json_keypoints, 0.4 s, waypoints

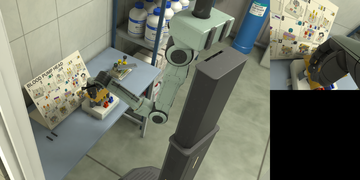R 485 170 160, 4 2 -100, 92 -38 3, 18, tips 11 38 147, 32 74 149, 8 75 150, -13 51 67. Base. Camera -442 811 1257, 50 -54 -68, -67 -74 10
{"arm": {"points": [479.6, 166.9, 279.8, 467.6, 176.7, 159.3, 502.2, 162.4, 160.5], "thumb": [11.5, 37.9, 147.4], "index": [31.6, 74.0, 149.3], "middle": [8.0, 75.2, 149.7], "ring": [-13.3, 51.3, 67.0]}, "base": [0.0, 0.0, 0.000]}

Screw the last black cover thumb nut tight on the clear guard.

{"arm": {"points": [480.3, 165.9, 280.4, 474.5, 172.5, 160.2, 495.0, 163.8, 160.8], "thumb": [24.7, 59.9, 140.5], "index": [29.0, 63.7, 145.9], "middle": [7.5, 64.0, 144.6], "ring": [-13.3, 51.3, 66.9]}, "base": [-0.2, 0.0, 0.000]}
